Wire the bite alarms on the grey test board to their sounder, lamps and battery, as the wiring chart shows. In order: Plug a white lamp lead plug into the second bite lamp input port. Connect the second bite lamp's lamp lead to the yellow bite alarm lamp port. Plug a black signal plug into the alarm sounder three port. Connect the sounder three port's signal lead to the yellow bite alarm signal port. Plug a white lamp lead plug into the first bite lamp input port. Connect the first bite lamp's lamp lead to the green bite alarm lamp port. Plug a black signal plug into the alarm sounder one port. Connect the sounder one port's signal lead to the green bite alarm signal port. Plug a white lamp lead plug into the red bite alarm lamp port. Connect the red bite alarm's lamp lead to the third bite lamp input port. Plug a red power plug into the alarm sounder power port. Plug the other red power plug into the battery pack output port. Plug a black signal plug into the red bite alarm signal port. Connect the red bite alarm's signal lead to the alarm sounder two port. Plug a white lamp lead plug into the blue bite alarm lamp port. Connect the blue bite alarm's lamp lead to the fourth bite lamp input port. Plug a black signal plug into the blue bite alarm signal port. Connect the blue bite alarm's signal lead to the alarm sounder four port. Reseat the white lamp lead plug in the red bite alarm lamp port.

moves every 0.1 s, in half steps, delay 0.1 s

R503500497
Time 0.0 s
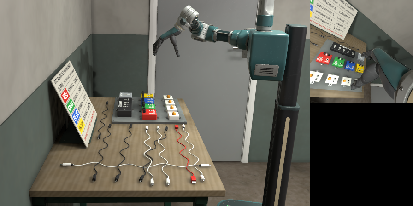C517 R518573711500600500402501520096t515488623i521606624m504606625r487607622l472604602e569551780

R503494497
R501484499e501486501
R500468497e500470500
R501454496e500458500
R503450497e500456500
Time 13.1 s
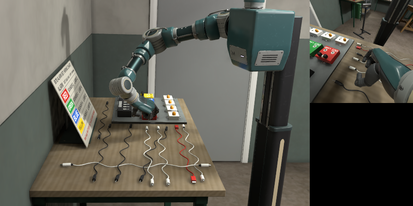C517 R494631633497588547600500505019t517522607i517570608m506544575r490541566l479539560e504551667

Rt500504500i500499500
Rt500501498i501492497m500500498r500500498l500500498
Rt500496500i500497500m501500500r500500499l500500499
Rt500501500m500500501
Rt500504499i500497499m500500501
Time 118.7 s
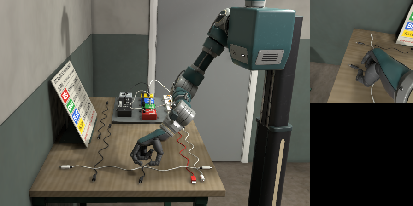C517 R497641529492588454402500518009t518530607i518564608m506543574r490541566l478539559e535598629

hold
hold
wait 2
R496506487
R489514477500498500500
R486524472
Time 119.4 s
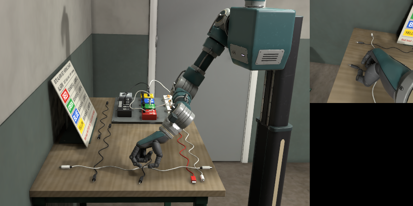C517 R496643527492588454402500517009t518530607i518564608m506543574r490541566l478539559e535598627

R487530473500498500500
R493530482e499494479
R500526492
R501520499
R503516500
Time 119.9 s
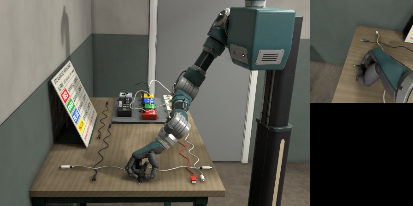C517 R493650523493588454401500516009t518530607i518564608m506543574r490541566l478539559e536597622

hold
hold
Rt500503500i500497500
Rt499505500i500495500
hold
Ri501495500
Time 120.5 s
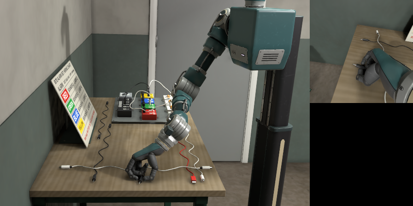C517 R493651523492588454401500517004t518533606i518561608m506543574r490541566l478539559e536597622

Ri501495500
Rt500501500i501495500
R503504500t500499499i500499499
Rt500501498i500498498m500500498r500500498l501500499
Rt500504497i500496497m500500497r500500497l501500497
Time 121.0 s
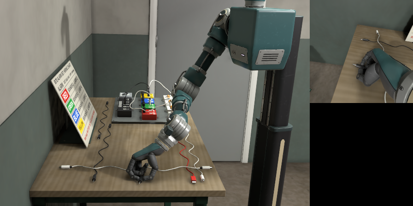C517 R493651523492588454401500517001t518534606i519557608m506543574r490541566l478539559e536597622

Rm500500497
Rt501505499i501495499m500500497r500500497l501500497
Rm500500497r500500497
Rt500505499m500500497l500500498
Ri501494498m500500497r500500497l500500498
